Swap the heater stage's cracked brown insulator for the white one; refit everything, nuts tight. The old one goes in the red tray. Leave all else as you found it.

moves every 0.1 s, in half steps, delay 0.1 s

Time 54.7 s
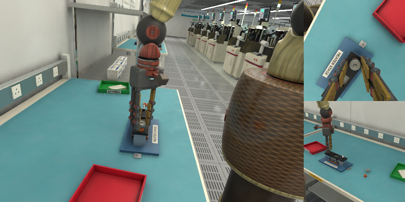C523 R499573392500600499408500461037e548411399

R503496502500608500500
R503496502500608500500
R503498499500608500500
R503498499500608500477
R503496499500608500500
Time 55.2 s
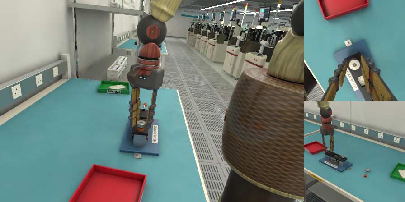C523 R499573392500600499419500558037e547411398

R502496501500600500500
R503496502500562500500
R504498500500522500500
hold
hold
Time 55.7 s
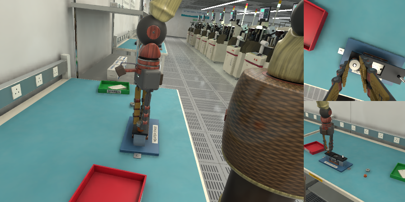C523 R499573392500600500465500594027e547411398

hold
hold
hold
R503496502500454500500
R503496502500408500500
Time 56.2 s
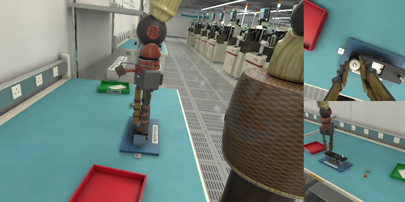C523 R499573392500600500461500592026e547411398

R503496502500392500500
R503496502500390500500
R503496502500390500500
R503496502499390502500
R503496502499390502500
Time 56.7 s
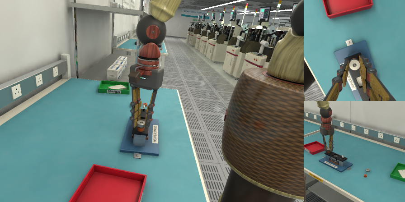C523 R499573392501600499401501514026e547411399

R503496502500390500500
R504496500500390500500
R504496500499390502500
R504496500499392502500
R504496500499392502500
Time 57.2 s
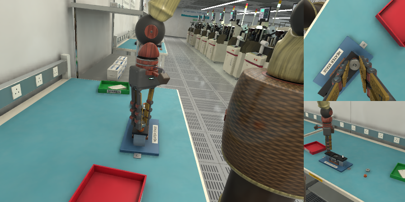C523 R498573392501600499438500422026e548411399

R504496500499390502500
R506496501500390500500
R506496501500390500500
R506496501500390500500
R505496503500390500500
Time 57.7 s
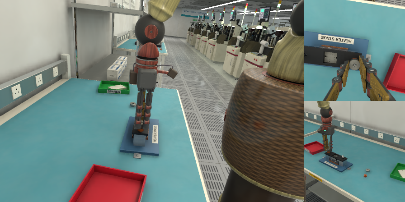C523 R498573392501600500536499407026e548411398

R505496503500390500500
R505496503500390500500
R505496503500390500500
R505496503500390500500
R505496503502390501500
